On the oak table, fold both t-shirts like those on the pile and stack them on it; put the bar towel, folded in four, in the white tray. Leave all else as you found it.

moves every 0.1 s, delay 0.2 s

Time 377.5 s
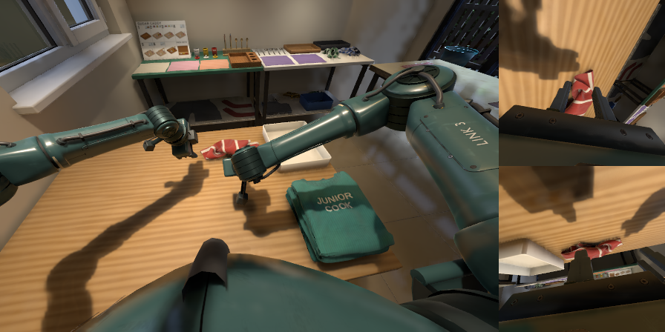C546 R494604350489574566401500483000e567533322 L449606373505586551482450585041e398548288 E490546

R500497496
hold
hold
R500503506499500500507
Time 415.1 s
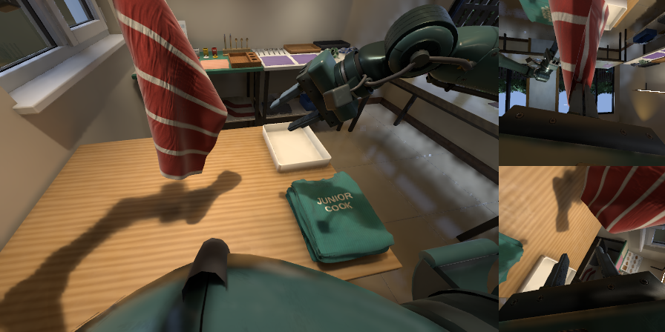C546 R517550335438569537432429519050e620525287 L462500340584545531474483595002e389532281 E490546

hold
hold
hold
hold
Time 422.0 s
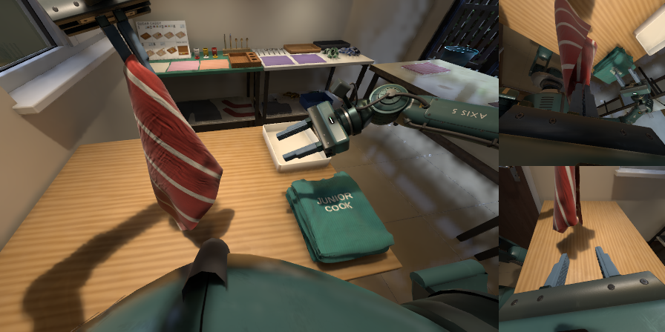C546 R518566330412547497483474595050e623536283 L463526319535590475579485559002e400517287 E490546

L494498507510502513500e505475492
L494497507510502513500e507475491
R500500500 L495497507510502513500e507477491
L495497508511502512500e506478490
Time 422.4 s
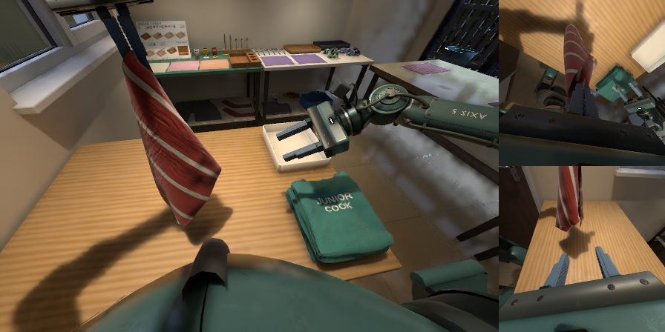C546 R518567330412547497483474595050e623536283 L460525322515598489583493555002e402507284 E490546

L496496508512502511500e505478488
L496496508514502510500e502480487
L497495509515502508500e500482485
L496495509515503507500e500483485
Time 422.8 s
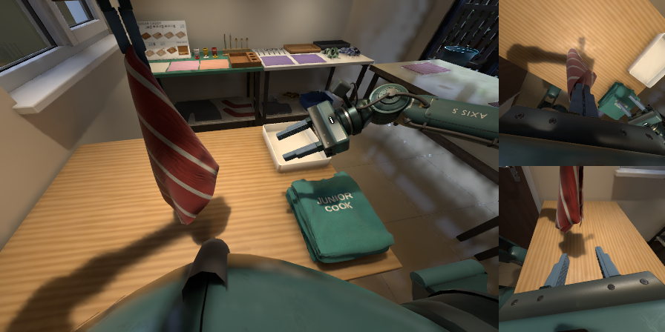C546 R518566330412547497483474595050e623536283 L458523325497600506586499552002e404496279 E490546

L496495509514503507500e499488487
L497495509514502507500e499492491
L497495509515502507500e498494493
L497494509515502507500e497495493
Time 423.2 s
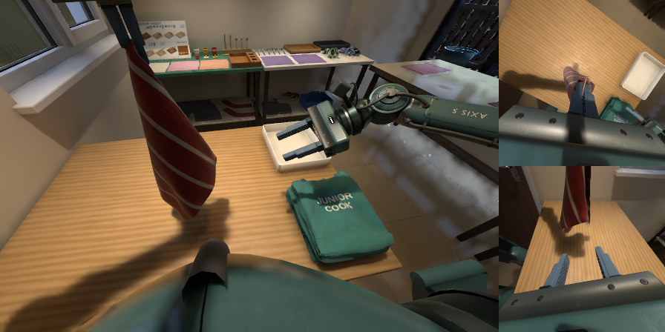C546 R518566330412547497483474595050e623536283 L456521329487595528588498548002e404489273 E490546

L497494509515502507500e498495493
L497494510515503508500
L497493509515503508500
L498493509515502507500
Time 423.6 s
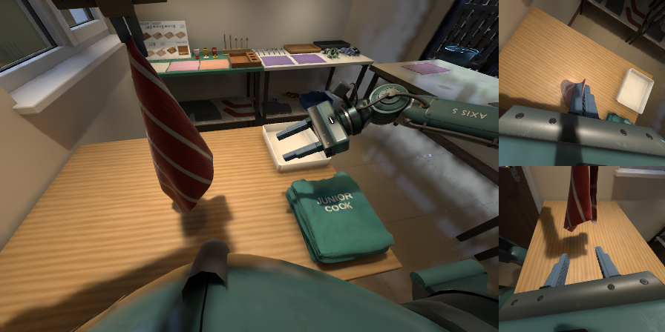C546 R518566330412547497483474595050e623536283 L455519333478584550589497545002e403487270 E490546

L498493509515502507500
L498492509515502507500
L497492509514502507500
L498492509514503507500
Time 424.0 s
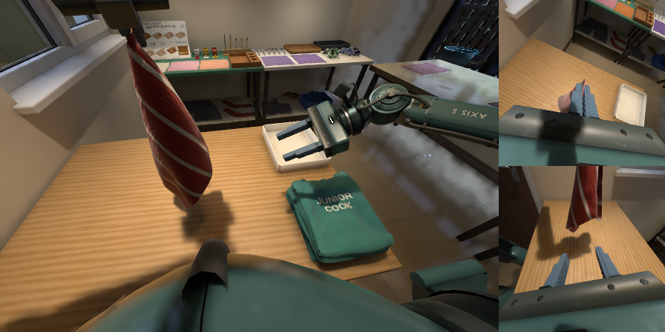C546 R518566330412547497483474595050e623536283 L454516337471567568591498541002e403486268 E490546

L498492509514503507500
L498494507512502506500
L499495505509501505500
hold
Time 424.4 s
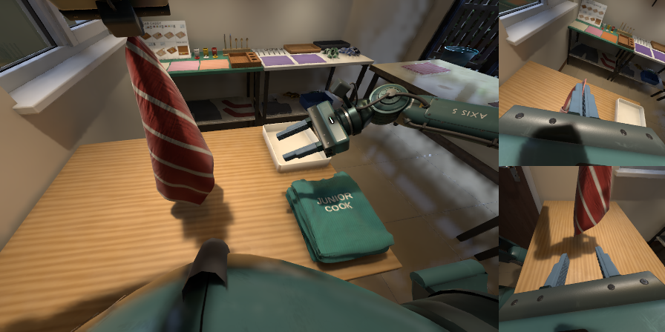C546 R518566330412547497483474595050e623536283 L453512341468548581593499537002e402485267 E490546

hold
hold
hold
hold
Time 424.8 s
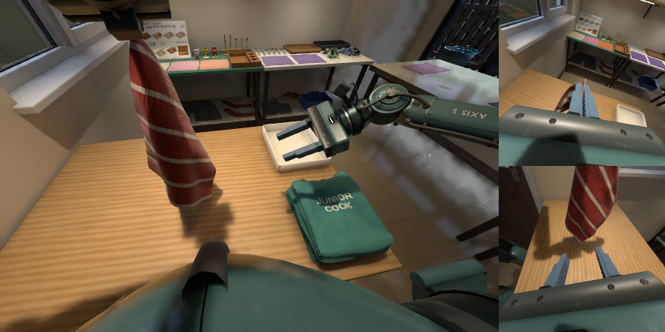C546 R518566330412547497483474595050e623536283 L453511342467542584593500537002e402485266 E490546

hold
hold
hold
hold
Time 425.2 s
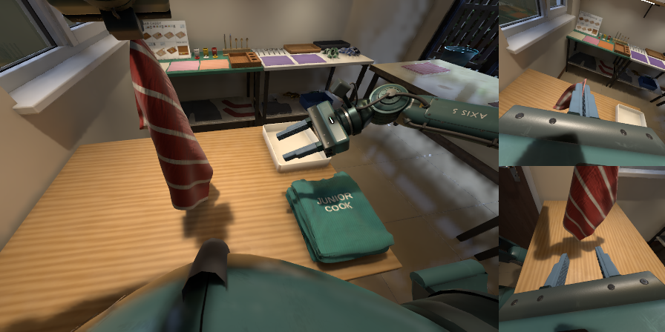C546 R518566330412547497483474595050e623536283 L453511342467542584593500537002e402485266 E490546

hold
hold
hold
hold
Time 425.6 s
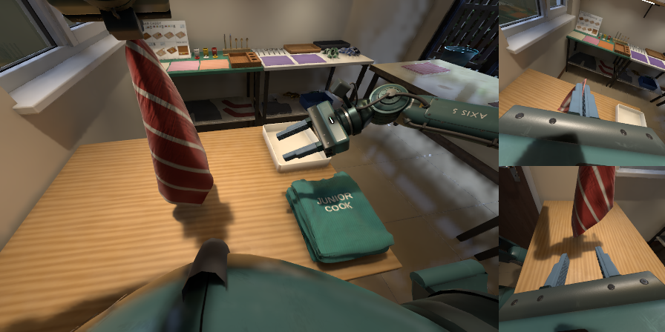C546 R518566330412547497483474595050e623536283 L453511342467542584593500537002e402485266 E490546

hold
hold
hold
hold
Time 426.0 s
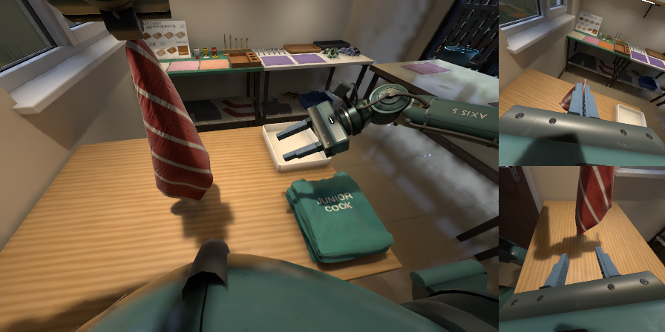C546 R518566330412547497483474595050e623536283 L453511342467542584593500537002e402485266 E490546

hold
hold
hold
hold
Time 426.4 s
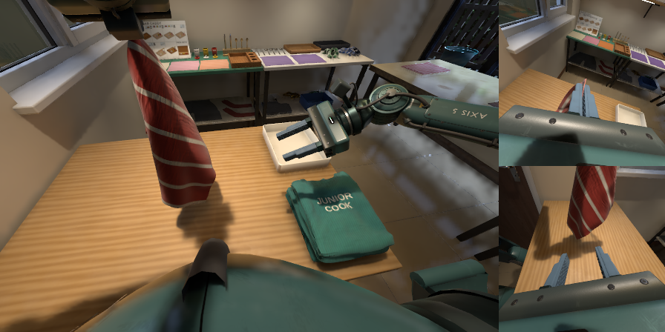C546 R518566330412547497483474595050e623536283 L453511342467542584593500537002e402485266 E490546

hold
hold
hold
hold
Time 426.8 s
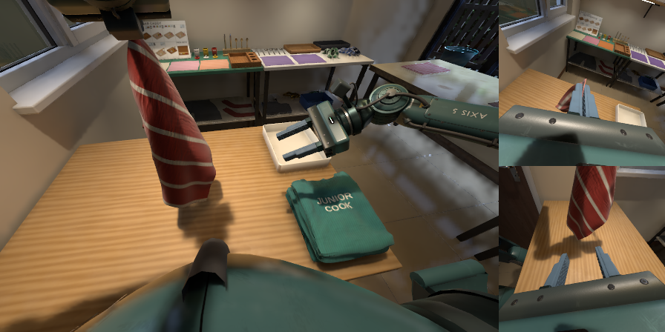C546 R518566330412547497483474595050e623536283 L453511342467542584593500537002e402485266 E490546

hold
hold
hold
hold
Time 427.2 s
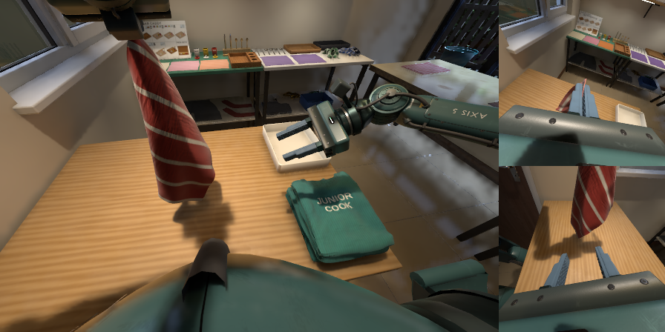C546 R518566330412547497483474595050e623536283 L453511342467542584593500537002e402485266 E490546

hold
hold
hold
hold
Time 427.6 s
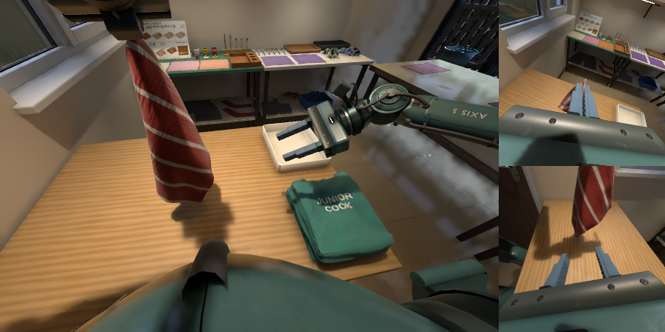C546 R518566330412547497483474595050e623536283 L453511342467542584593500537002e402485266 E490546

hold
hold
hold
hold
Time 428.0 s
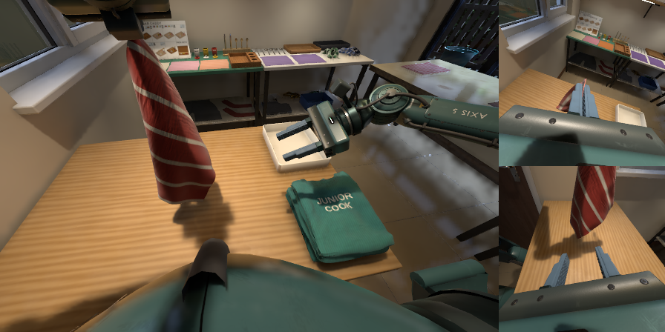C546 R518566330412547497483474595050e623536283 L453511342467542584593500537002e402485266 E490546

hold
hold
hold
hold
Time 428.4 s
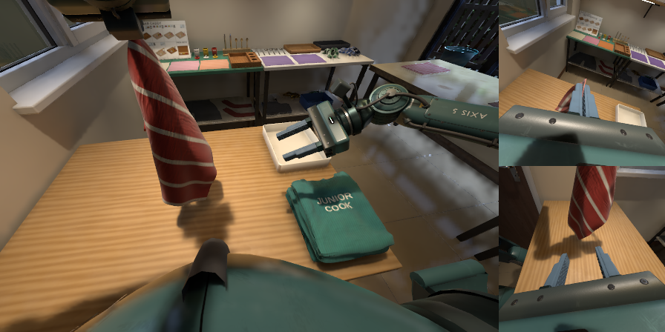C546 R518566330412547497483474595050e623536283 L453511342467542584593500537002e402485266 E490546

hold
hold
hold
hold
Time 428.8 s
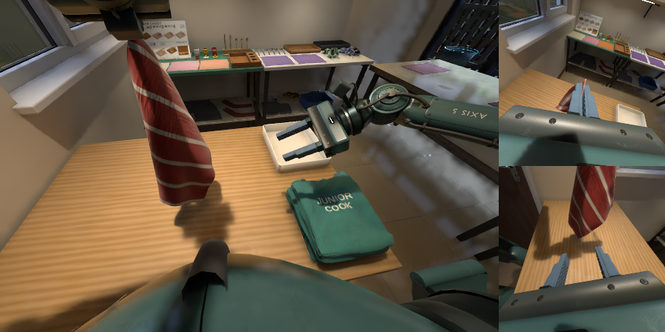C546 R518566330412547497483474595050e623536283 L453511342467542584593500537002e402485266 E490546

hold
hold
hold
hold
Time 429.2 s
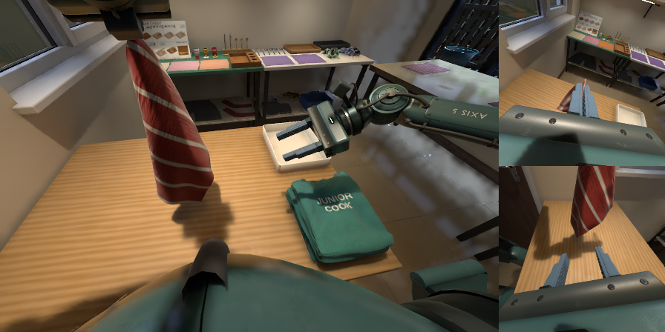C546 R518566330412547497483474595050e623536283 L453511342467542584593500537002e402485266 E490546

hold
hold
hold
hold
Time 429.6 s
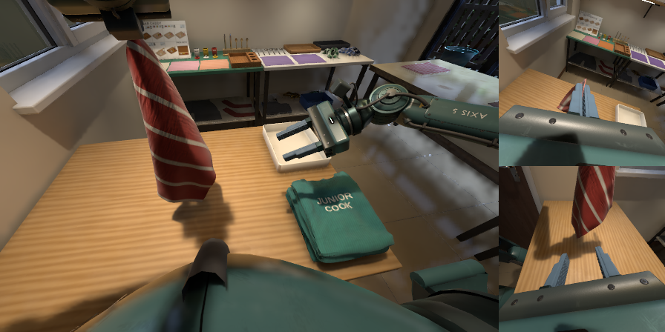C546 R518566330412547497483474595050e623536283 L453511342467542584593500537002e402485266 E490546

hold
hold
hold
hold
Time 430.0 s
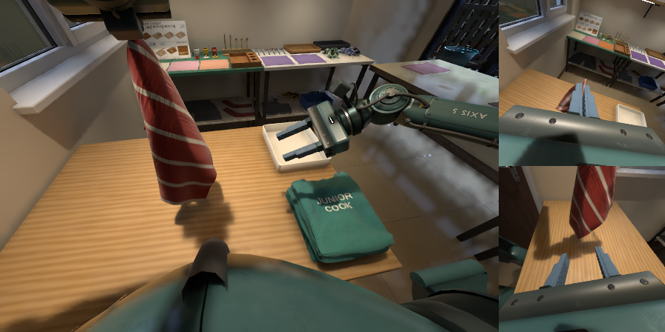C546 R518566330412547497483474595050e623536283 L453511342467542584593500537002e402485266 E490546

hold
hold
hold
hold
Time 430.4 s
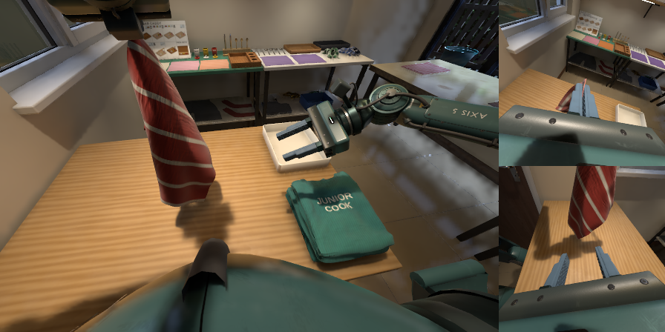C546 R518566330412547497483474595050e623536283 L453511342467542584593500537002e402485266 E490546

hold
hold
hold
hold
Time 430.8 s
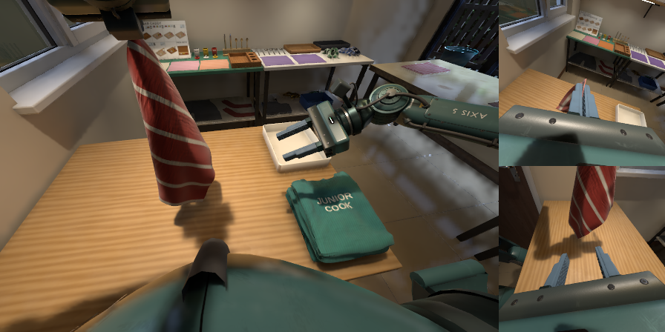C546 R518566330412547497483474595050e623536283 L453511342467542584593500537002e402485266 E490546

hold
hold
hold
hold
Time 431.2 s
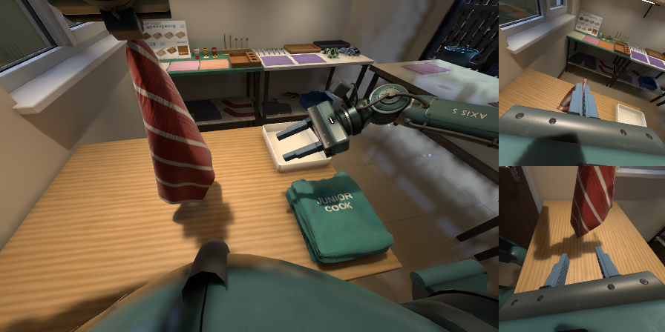C546 R518566330412547497483474595050e623536283 L453511342467542584593500537002e402485266 E490546

L500501500499497498500
L500501499497494496500
L501502499495490495500
L501502498493487493500
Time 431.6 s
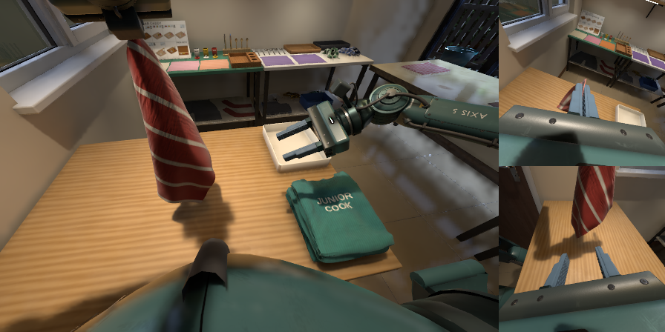C546 R518566330412547497483474595050e623536283 L453512342465544583592499540002e403485267 E490546

L501503497492486492500
L501503497492486492500
L501503497492486493500
L501502496492486493500e516495505
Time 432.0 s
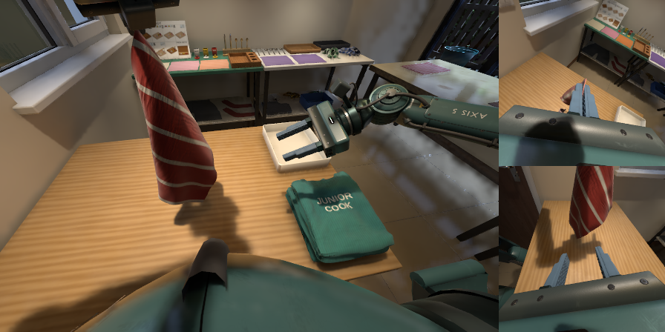C546 R518566330412547497483474595050e623536283 L453513341456557570582494557002e409484270 E490546

L501502496492486492500e517491500
L501502496493486492500e518490498
L501502496493486492500e518491498
L502502496492486492500e518492499
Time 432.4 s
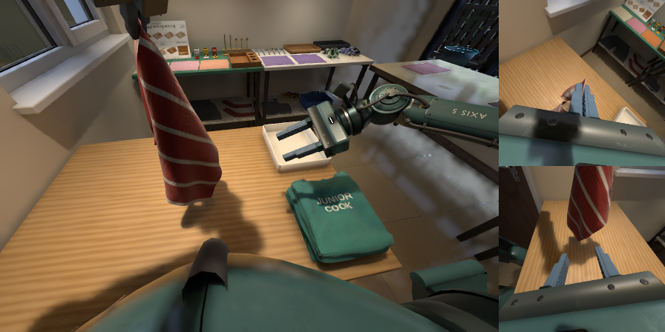C546 R518566330412547497483474595050e623536283 L454514339450570552567494574002e416482273 E490546

L502502496492486492500e518494500
L502502495492486493500e517495500
L502502495492486493500e516496501
L503502496493485492500e515496501
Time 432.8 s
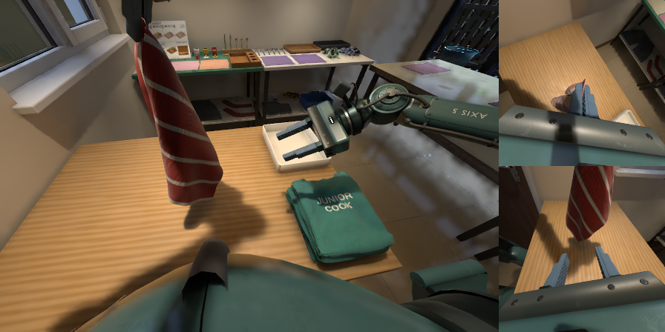C546 R518566330412547497483474595050e623536283 L454514338450581532549496587002e424478272 E490546

L503502496496484492500e513497500
L502501496500484493500e509499500
L502501496501484494500e505501502
L502501496501483494500e503502503
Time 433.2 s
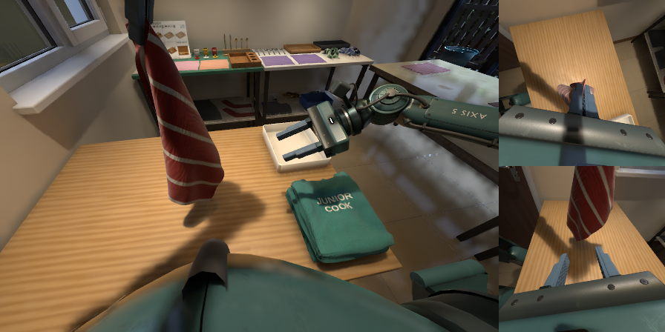C546 R518567330412547497483474595050e623536283 L456515336455588514527499596002e430477272 E490546

L502501496500483494500e502502503
L503501496500483494500
L503501495501483494500
L503501495501484493500
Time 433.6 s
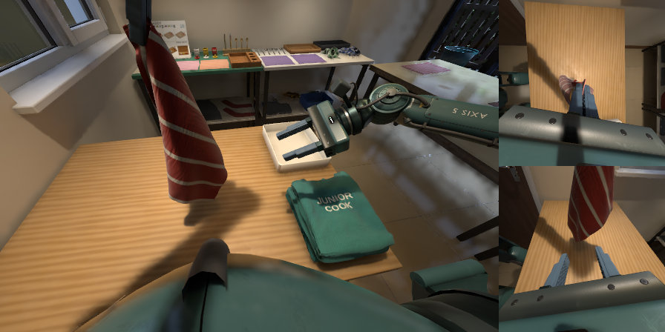C546 R518566330412547497483474595050e623536283 L456516334461592504502496600002e432477273 E490546

L503501495501484493500
L503501496501483494500
L503501496500483494500e498499499
L503501496500484493500e497499498
